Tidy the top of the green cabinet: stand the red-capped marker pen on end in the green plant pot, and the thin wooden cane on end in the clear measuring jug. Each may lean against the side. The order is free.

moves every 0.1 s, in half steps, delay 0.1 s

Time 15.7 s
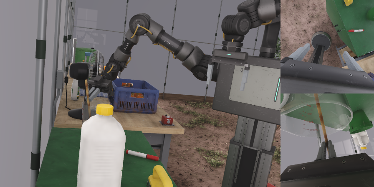C511 R451572548465554424591500458008e501480589 L582532491500600500416500554110e649445483

hold
hold
hold
R506492508
R513482525
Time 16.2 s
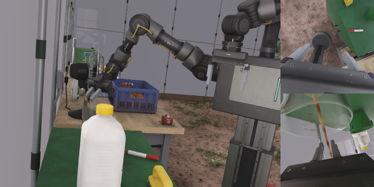C511 R451572548464554424590500457024e501480589 L582532491500600500416500554110e649445483

R522468545
R529454561500498502500
R533448570500498500526
R531450567500500500500
R526460555500500500535e528470537
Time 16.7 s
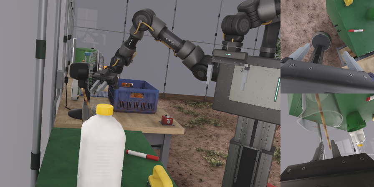C511 R457563560465554424591500458025e505473594 L582532491500600500416500554110e649445483

R518472539e528474543
R511482525e520482535
R506492510
hold
hold
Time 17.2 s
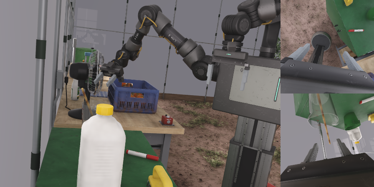C511 R461556570465554424591500458060e511468601 L583532491500600500416500554110e649445483

hold
hold
R513500487502492500496 L514492493
R525500469506484500493 L529484483
R540502450508476500500 L545474472
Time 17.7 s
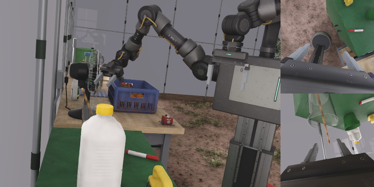C511 R462557569466555424592500460060e511467601 L583532490500600500416500554110e650445482

R549504438512470501490 L556468464
R551508436512464503500 L558468464
R549510440512462503496 L549472468
R544514446512464503500 L537478478
R542516448512464503497 L525484485
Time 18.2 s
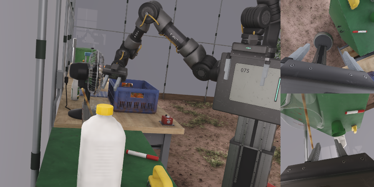C511 R474559554487562423599504487045e510465588 L596524482499600500416499554110e664440478

R540518448512464505500 L512492493
R540518450512464507496
R540520452512464507500
R540522454512464507497
R538526456512464507500
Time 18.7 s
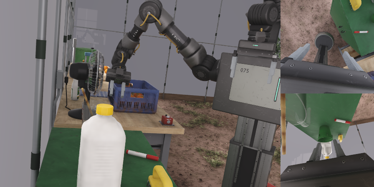C511 R484564540508570429598509520038e511465572 L599522480500600500416500554110e668439478

R536528456510464508496
R534530457510464510500e509512440
R534530459508464510500
R534532461508464510500
R532536461508466510500
